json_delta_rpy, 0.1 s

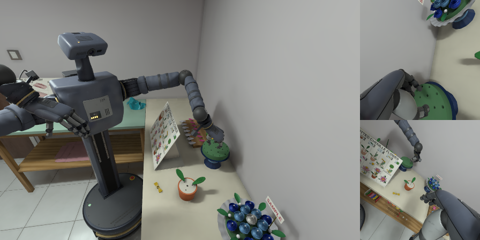R 360 -179 462, 0 0 -100, 57 82 0, 96, tips 15 -12 123, 21 106 124, 4 106 125, -13 107 122, -28 104 102. L 582 412 211, -17 29 -94, -95 -28 9, 20, tips 15 -22 124, 15 -72 125, 7 -43 74, -10 -40 66, -22 -40 59. Base. Camera 920 -227 802, -59 61 -53, 70 71 5

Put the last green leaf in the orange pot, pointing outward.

{"left": {"position": {"x": -1.4, "y": 11.6, "z": -2.5}, "rotation": {"roll": 0.5, "pitch": -1.6, "yaw": -3.9}}}
